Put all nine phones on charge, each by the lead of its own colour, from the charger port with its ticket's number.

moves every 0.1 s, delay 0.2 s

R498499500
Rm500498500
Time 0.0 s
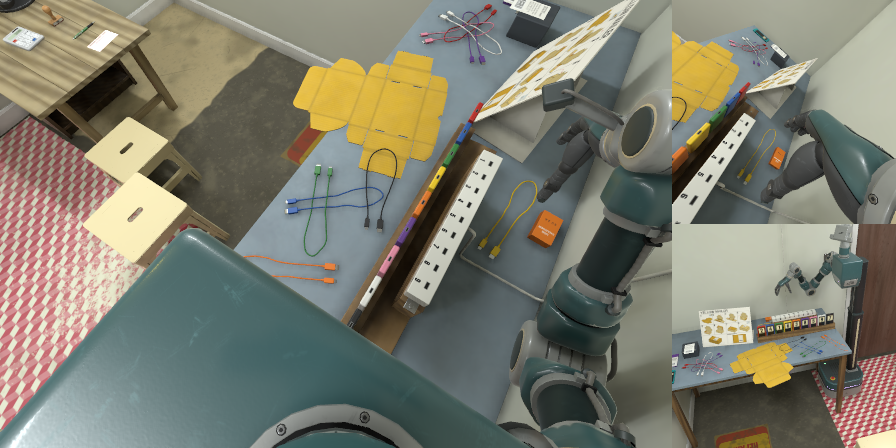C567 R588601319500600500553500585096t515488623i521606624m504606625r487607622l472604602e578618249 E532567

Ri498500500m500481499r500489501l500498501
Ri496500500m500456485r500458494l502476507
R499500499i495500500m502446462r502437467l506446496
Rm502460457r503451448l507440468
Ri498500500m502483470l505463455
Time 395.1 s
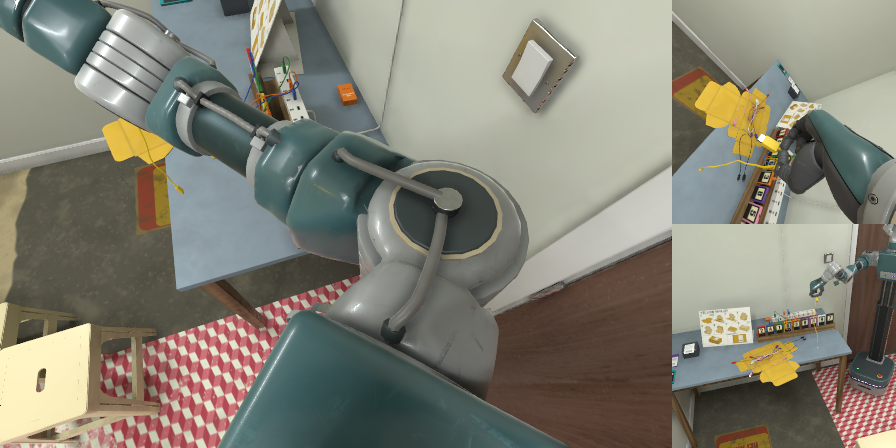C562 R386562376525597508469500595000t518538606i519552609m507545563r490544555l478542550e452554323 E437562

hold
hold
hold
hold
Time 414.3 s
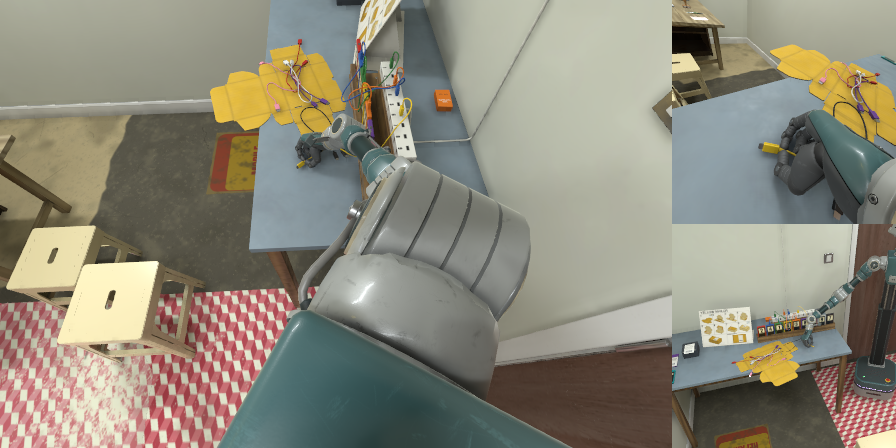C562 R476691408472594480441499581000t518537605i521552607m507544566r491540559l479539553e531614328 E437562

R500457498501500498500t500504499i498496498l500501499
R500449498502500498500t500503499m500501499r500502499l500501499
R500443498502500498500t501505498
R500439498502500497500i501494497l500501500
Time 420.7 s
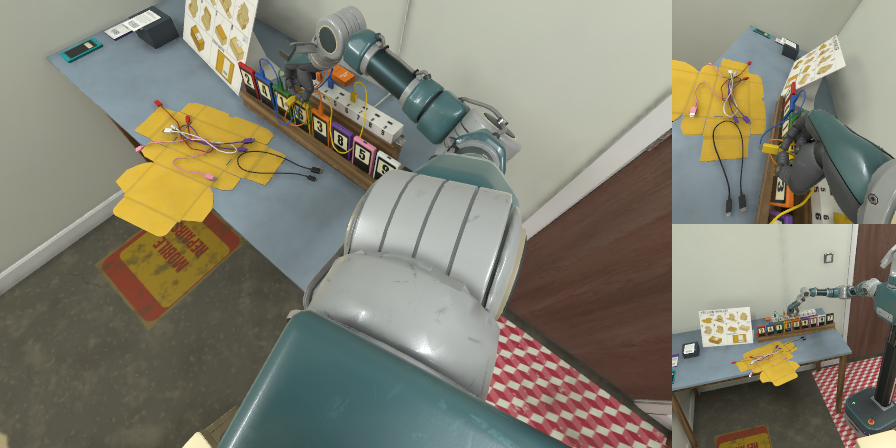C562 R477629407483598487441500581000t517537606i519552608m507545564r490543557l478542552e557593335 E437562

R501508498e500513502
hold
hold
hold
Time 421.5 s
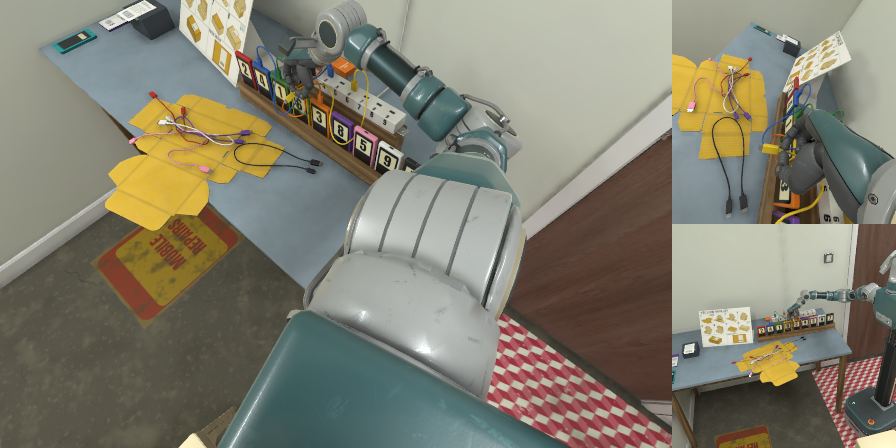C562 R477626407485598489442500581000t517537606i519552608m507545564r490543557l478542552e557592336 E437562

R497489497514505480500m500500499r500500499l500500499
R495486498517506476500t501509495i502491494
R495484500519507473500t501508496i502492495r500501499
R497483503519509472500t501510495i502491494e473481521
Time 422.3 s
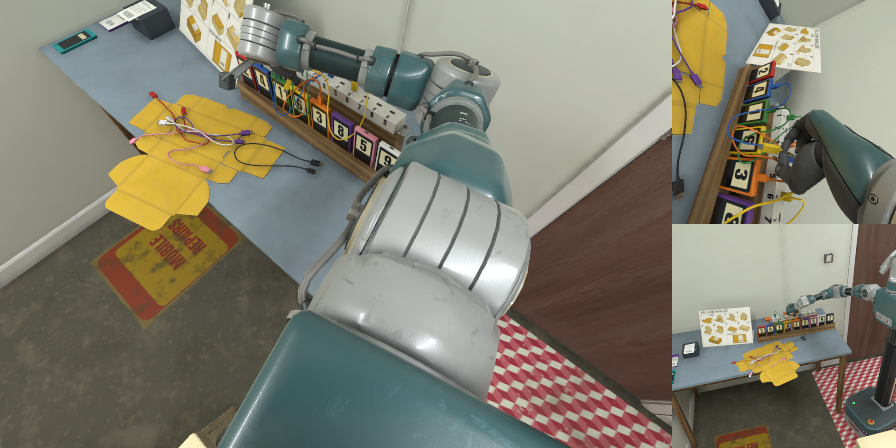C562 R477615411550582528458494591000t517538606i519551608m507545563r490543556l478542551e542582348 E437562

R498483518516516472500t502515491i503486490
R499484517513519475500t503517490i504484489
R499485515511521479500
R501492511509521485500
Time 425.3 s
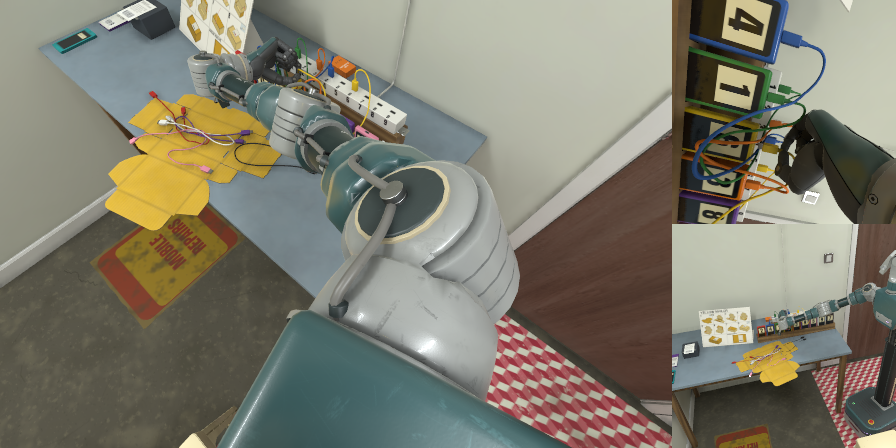C562 R481624422593536495512483598000t517538606i519551608m507545563r490543555l478542551e489589342 E437562

R500502497
R502504498
R503505498
R502504497i502491494
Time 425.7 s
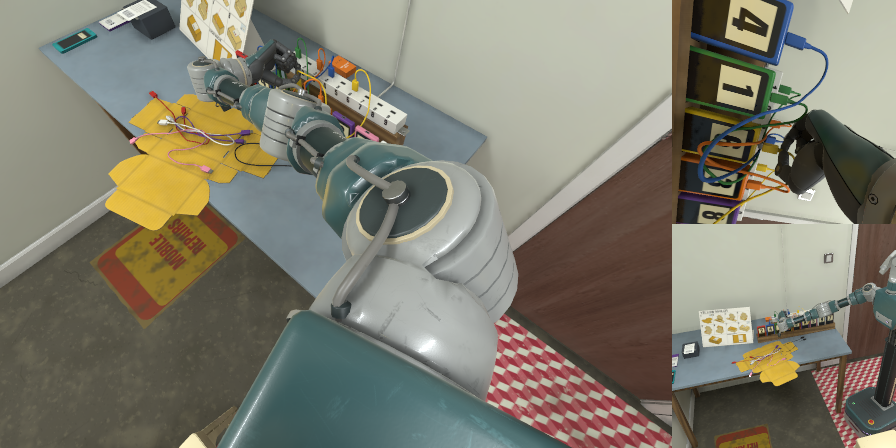C562 R480625422594532495512480597000t517538606i519551608m507545563r490543555l478542551e485588340 E437562

Rt502511494i503489493
Rt502513493i503488492
Rt502514492i503486491
Rt503517490i504484488
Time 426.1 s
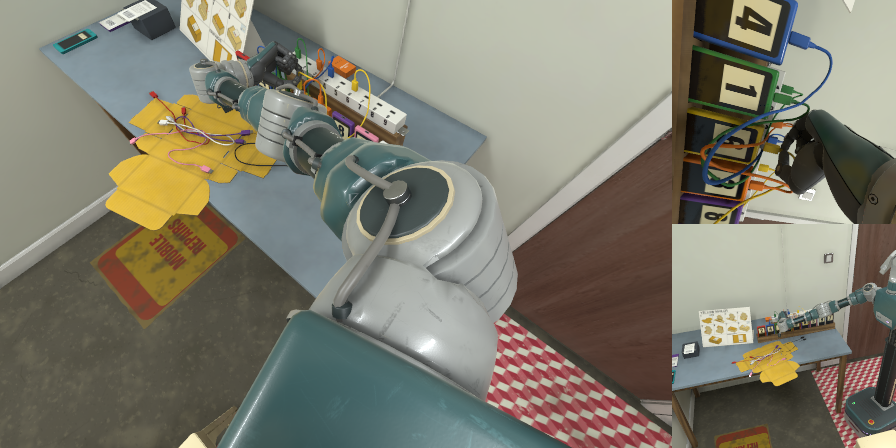C562 R481625422594532495512480597000t517538606i519552608m507545563r490543555l478542551e484588340 E437562

R501503497t503517489
R501504497
R501505497
R501505497
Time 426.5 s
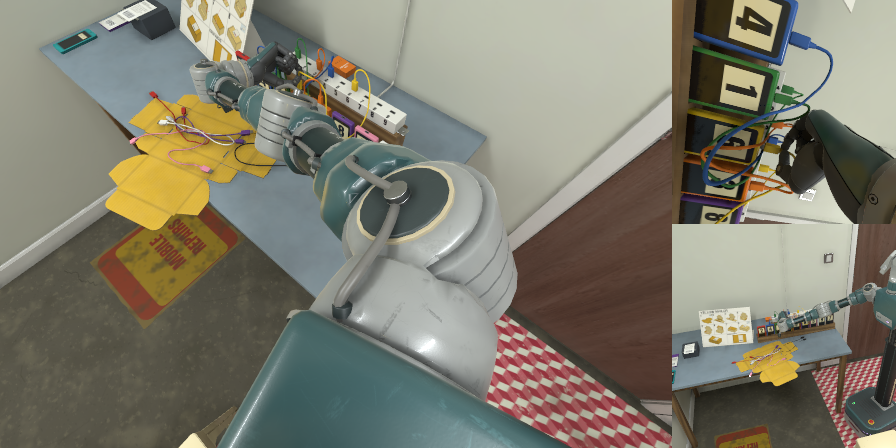C562 R481626422594533495512480597000t516539606i519552608m507545563r490543555l478542551e483588340 E437562

hold
hold
R500505497488500501500
R499505496479500502500
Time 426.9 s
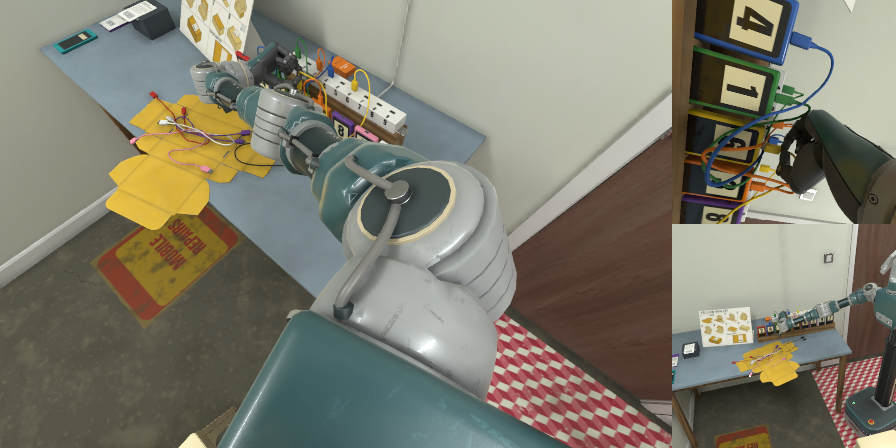C562 R481626423594533495512480597000t516539606i519552608m507545563r490543555l478542551e482587340 E437562

R499506496483500501500
R500507495
R500509494e489496495
R501509495e490497495
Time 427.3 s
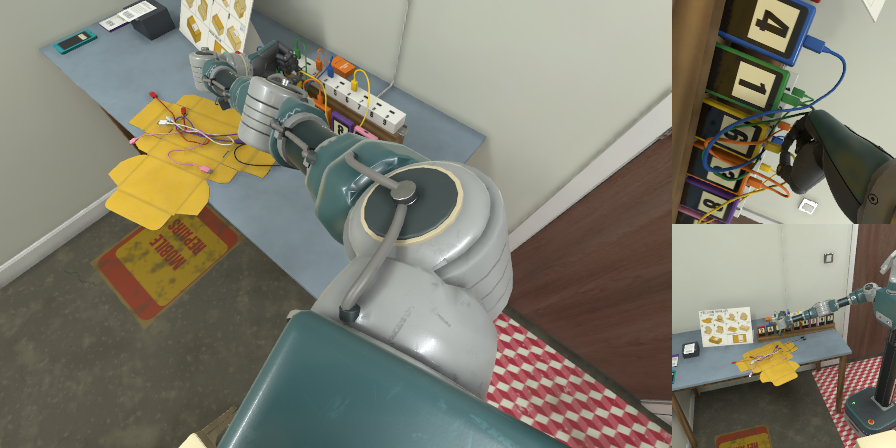C562 R480626423594533488513499599000t515539606i519552608m507545563r490543555l478542551e479583341 E437562

Re492498496
hold
hold
R499508494498500503500e514511503
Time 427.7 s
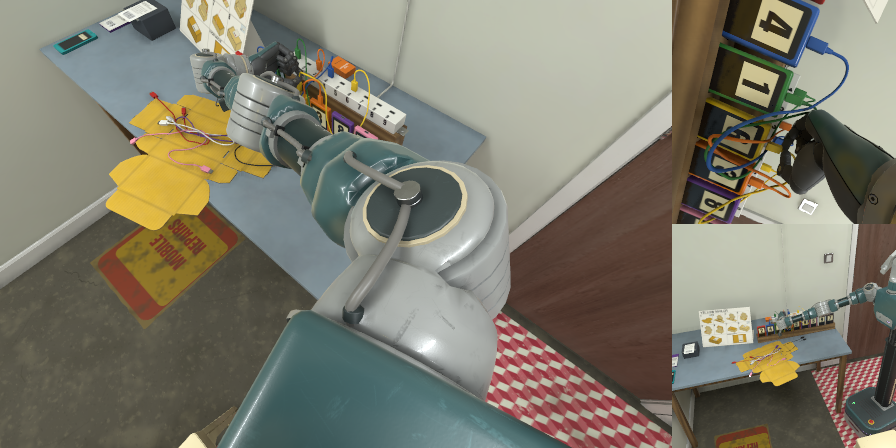C562 R480627423594532488513499599000t515539605i519552608m507545563r490543555l478542551e476581340 E437562

R498507494498500507500e528518507
R500508494499500508500e529518507
R501508495500500508500
hold
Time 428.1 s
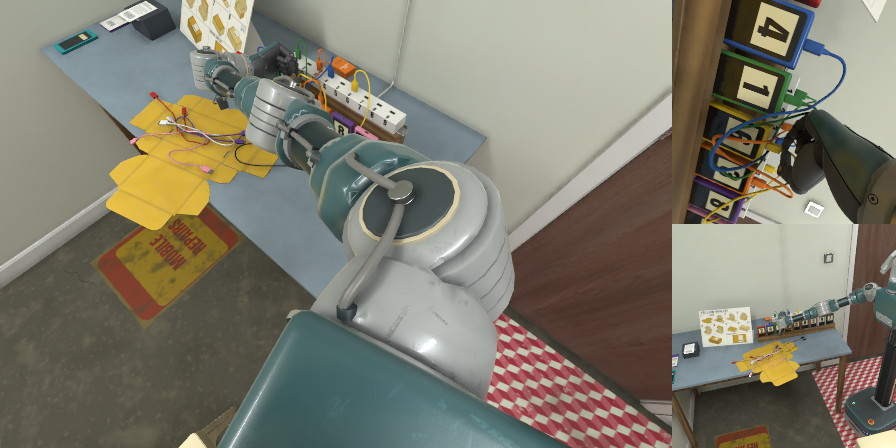C562 R480628422591540488513500599000t514539605i519552608m507545563r490543555l478542551e484586342 E437562

R500510495
hold
hold
hold
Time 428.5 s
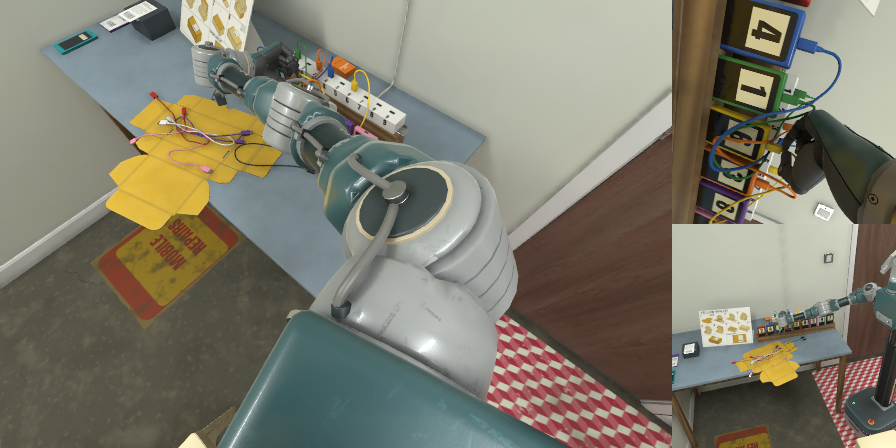C562 R480628422589544489513499599000t514539605i519553608m507545563r490543555l478542551e487587343 E437562

R500506496
R500503497498500500500t506515491
R501501497t505510495i503489492m500500502r500499502l501500501
R501500497t504500499i500501497m500500504r500498506l501499503
R501500497t503493502i499510499m500497508r500498509l501497506
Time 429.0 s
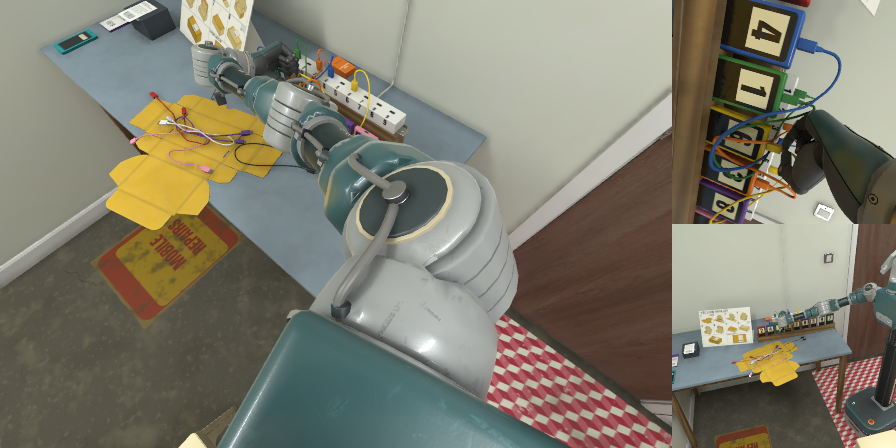C562 R480628422589544488513500599000t514539605i519552608m507545563r490543556l478542551e488587343 E437562

Rt503491503i499511500m499499508l501498507
Rt502491503i498510501r500499505
R501499497t503494501i499506501m500501503r500500502l500500502
Rt501498499m500500502r500500501l500500501
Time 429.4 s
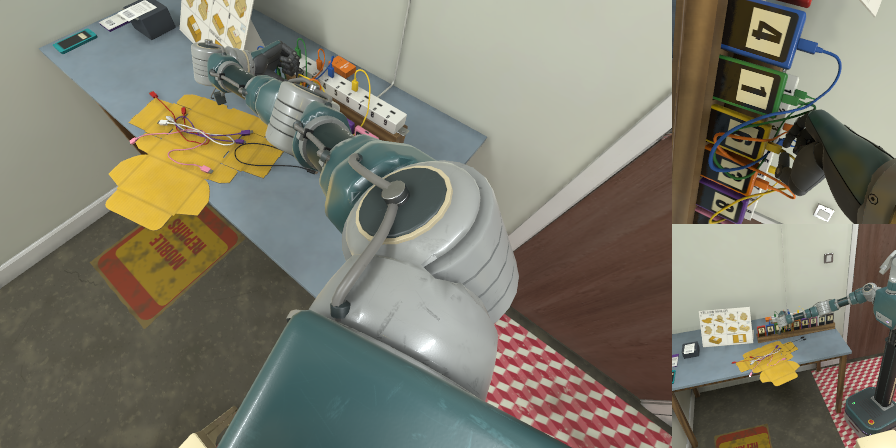C562 R480628422589544488513501599005t516533607i518562608m506543572r490541565l479539558e489587343 E437562

Rt500501499i500501500
R500497498t499502499
R494489498500500501500i500499500
R487480498501500504500
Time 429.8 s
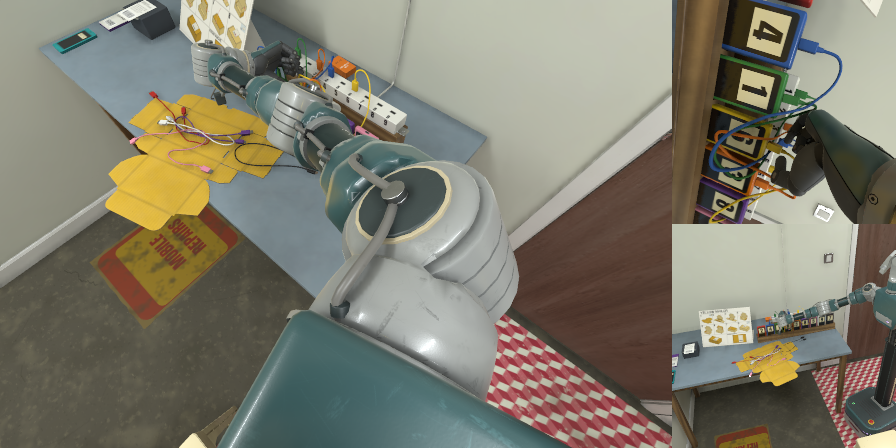C562 R480628421589543488513501599010t518529607i517566608m506543574r490540566l479539559e489587342 E437562

R487475496502500514500i500498499
R492475493503501523500
R501478489505502530500i500498500
R505483485506504534500
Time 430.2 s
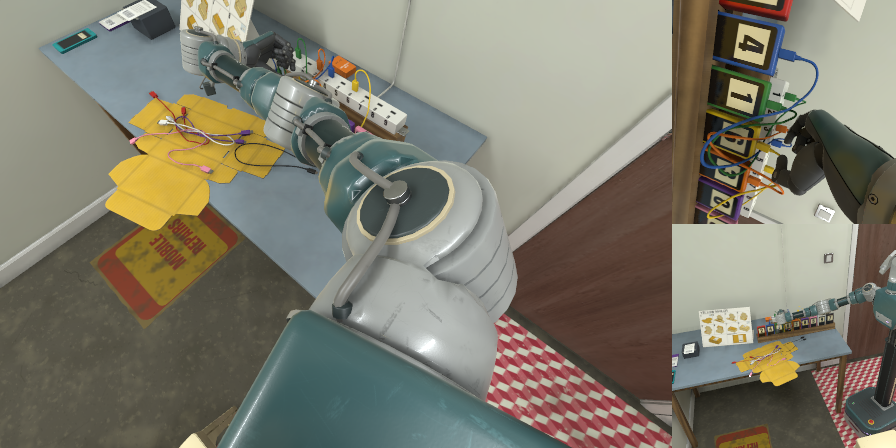C562 R475621421583555489513501599008t517531606i517565608m506543574r490540566l479539559e495587345 E437562

R508489478506505535500
R509497471506505535500
R509515468506506529500
R509536468504506521500
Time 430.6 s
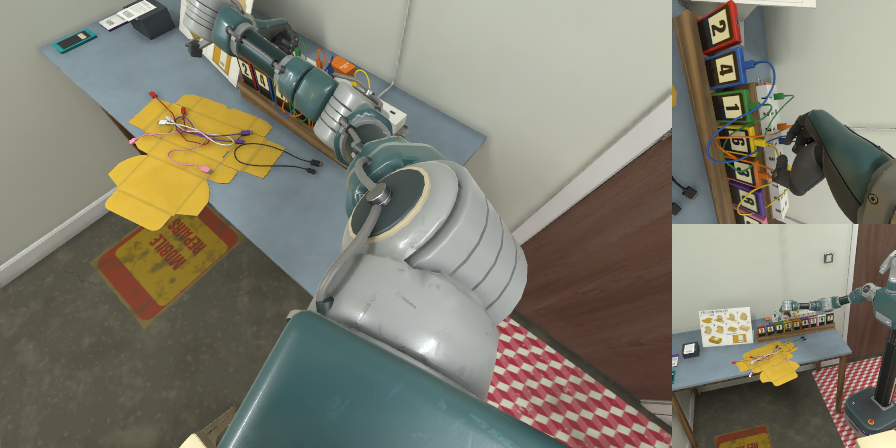C562 R475617414548588492517500599008t517531606i518564608m506543574r490540566l479539559e516595344 E437562

R506552471502505514500
R505557475502505508500
R505557478501504504500
R504554481501503503500e511519478
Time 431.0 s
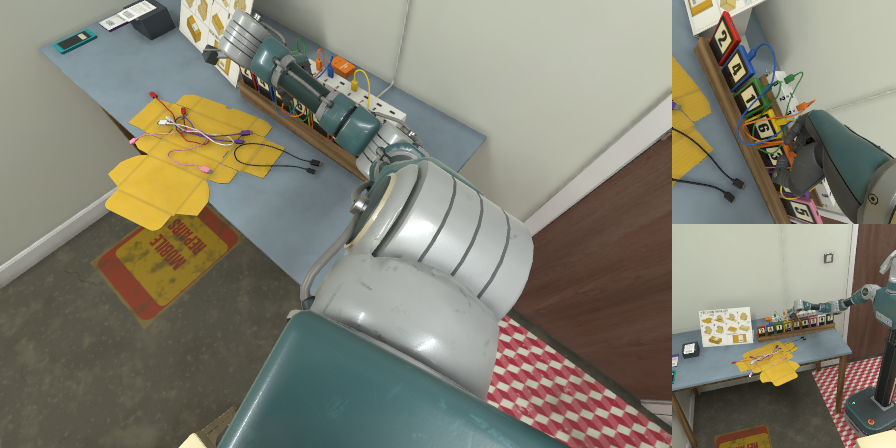C562 R477632403520598495524500597008t517531606i518564608m506543574r490540566l479539559e528609333 E437562

R504548485501503502500
R505542488
R504535491500501500500
R504527494500501500500
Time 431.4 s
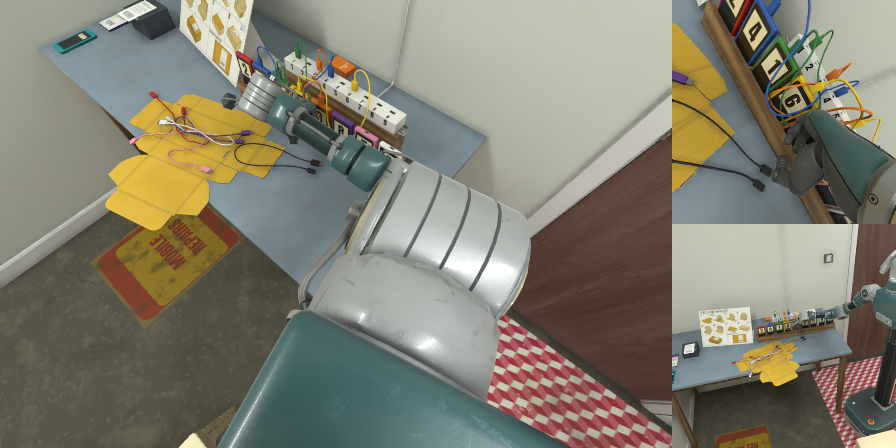C562 R478654396517598495528500596008t517531606i518564608m506543574r490540566l479539559e532616325 E437562

R502517496
R501506498
hold
hold
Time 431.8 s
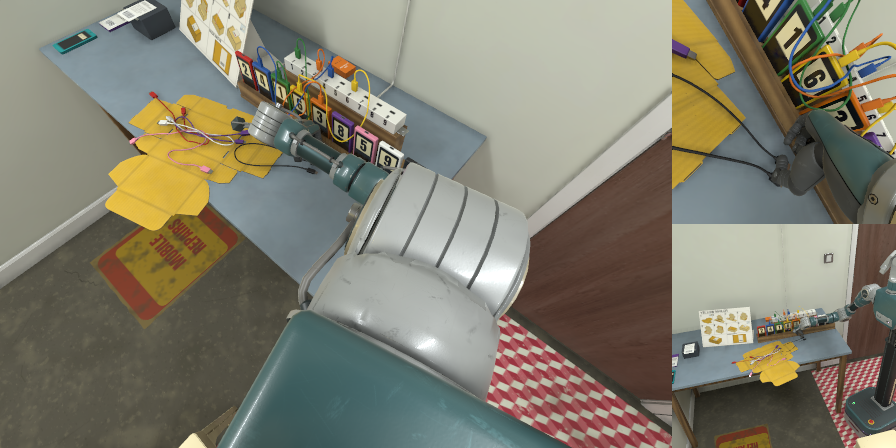C562 R479664394517598495529500596008t517531606i518564608m506543574r490540566l479539559e532618323 E437562

hold
hold
R500499500
hold
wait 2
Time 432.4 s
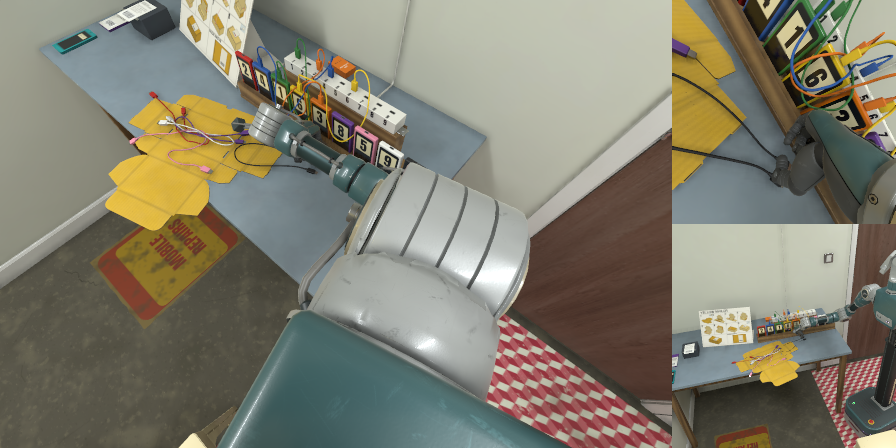C562 R479664395517598495529500596008t517531606i518564608m506543574r490540566l479539559e532618323 E437562

R504508497500499500500
R508518495500498499500
R507522495500498499500
R504518497
R501510498
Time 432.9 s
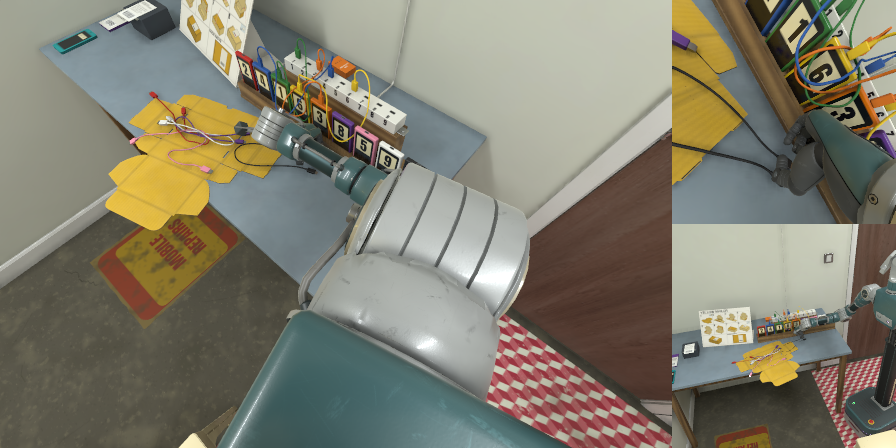C562 R481669394518598495527500596008t517531606i518564608m506543574r490540566l479539559e533619321 E437562

R501504498
R502500498
R504500498
R504501498t500500501
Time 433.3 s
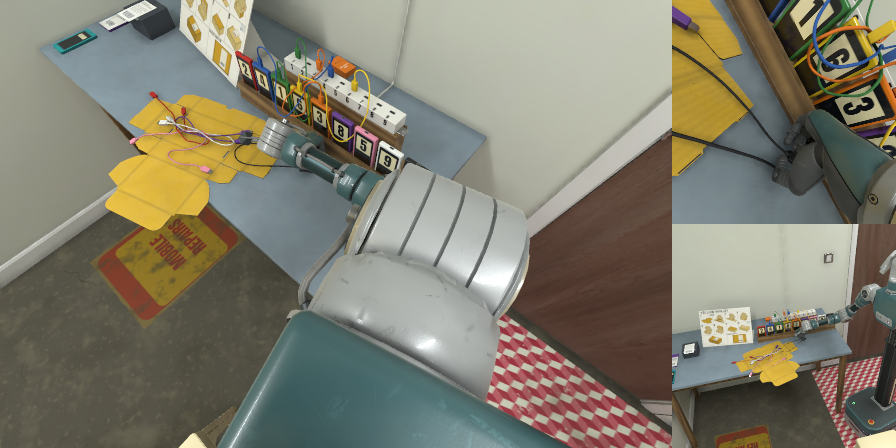C562 R482673394518598495527500596007t517531606i518564608m506543574r490540566l479539559e533619320 E437562

R502503498
hold
Rt500504500i501495500
hold
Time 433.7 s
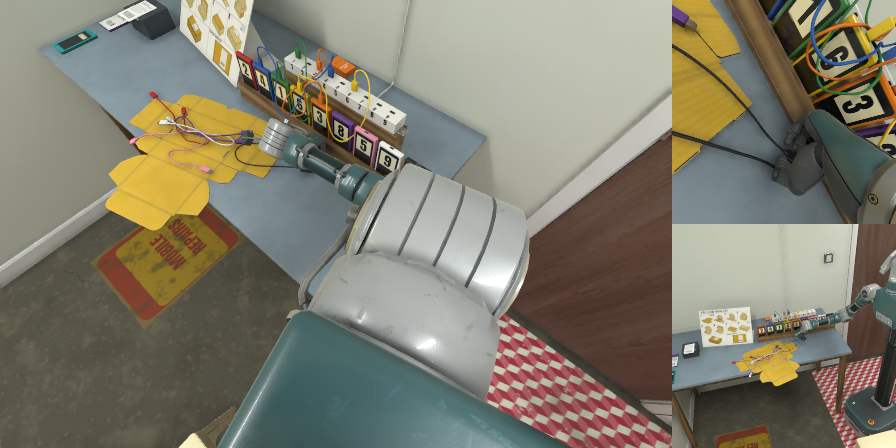C562 R482673394518598495527500596007t518531606i518564608m506543574r490540566l479539559e534619320 E437562

Ri501495500
Ri500495500
Rt500501500
Rt499502501i500496501
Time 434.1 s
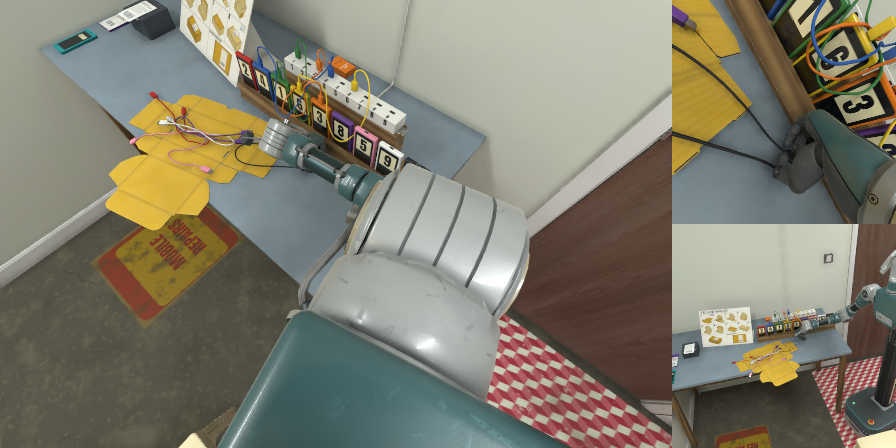C562 R482673394518598495527500596001t518535606i519559607m506543574r490540566l479539559e534619320 E437562

Ri501496501
Rt500503500i501496500
Rt500503500i500496500
Rt500500499i499500500
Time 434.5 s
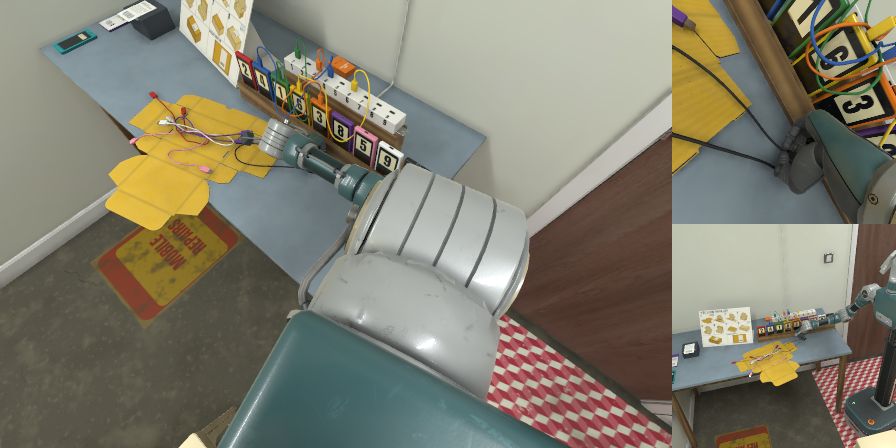C562 R482673394518598496527499596000t517537607i519554608m506543574r490540566l479539559e534619320 E437562

Rt501503498i500497499m500500499r500500499
Rt501505497i501495498m500500497r500500497l500500498
Rt501506497i501494498l501500497
Rt501506497i501494497m500500497r500500497
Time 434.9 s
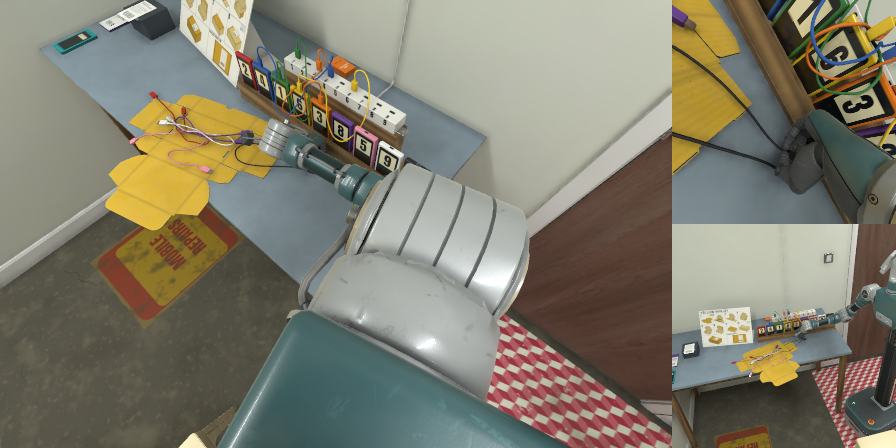C562 R482673394518598496527499596000t517538606i519554607m506543573r490540566l479539559e534619320 E437562

Rt501507497i501494497m500500497r500500497l501501497
Rt501507496i501493496m500500497r500500497
Rt501508496m500500497r500500497l500500498
R501496497i501492496m500500497r500500497l500500498
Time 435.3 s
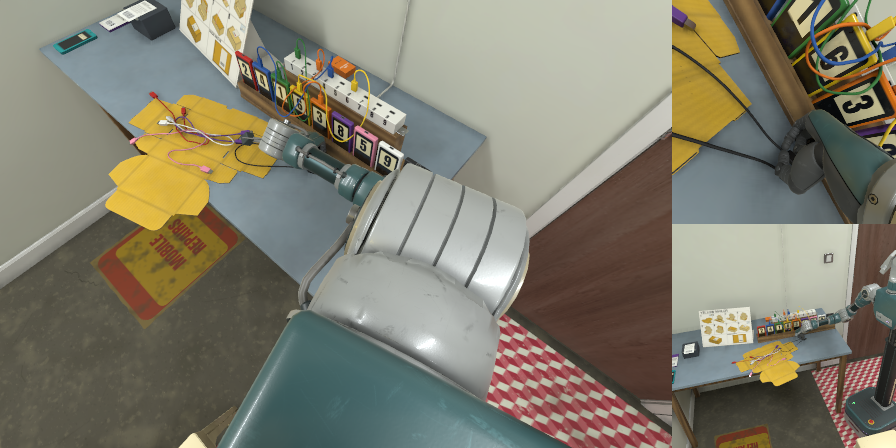C562 R482673394518598496527499596000t517538606i519553607m506543570r490540562l479539556e534619320 E437562

R500485497
R498472495500504500500i501493496m500500497r500501498l500501498e500495507
R494463490500512500500t501505498i501495498r500501498
R488465483500522500500t501504498i501496498m500501498l500501499
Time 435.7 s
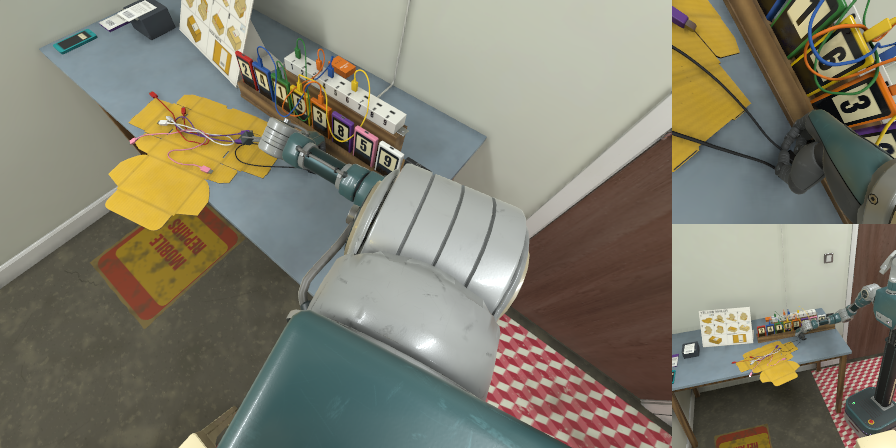C562 R482670393518598495527500596000t517538606i519553608m506543566r490540558l479540553e534618321 E437562

R482475476500531500500t501505498i501495497r499501499l500501499
R481487473500533500500t501506497i501494496m500501499
R483494476500529500500t501507497i501493496r500501499e453510486
R486498480500525500500t501508496i502492495r500502499e439515467
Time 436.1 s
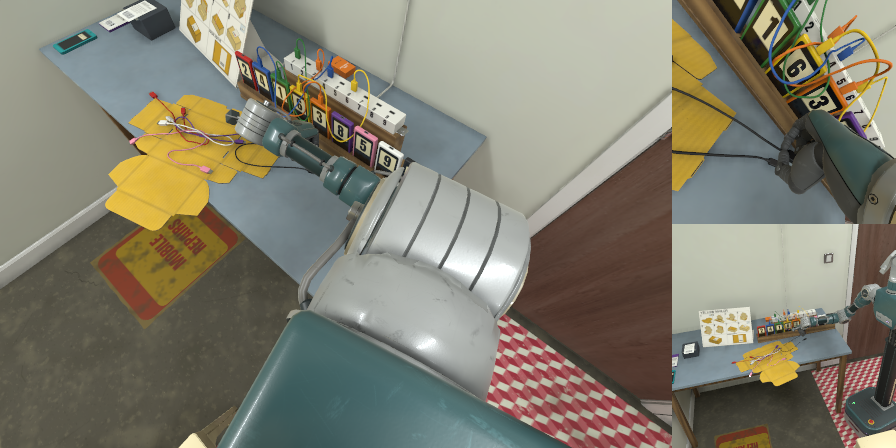C562 R477658386514598490558500581000t517538606i519553608m506544564r490542557l478541551e521621320 E437562

R486501479500525500500t501509496e427513456
R483508473500530500500t501509495e423502457
R483515469500533499500i499492495e432493464
R487521463500528499500t500508496e452493467
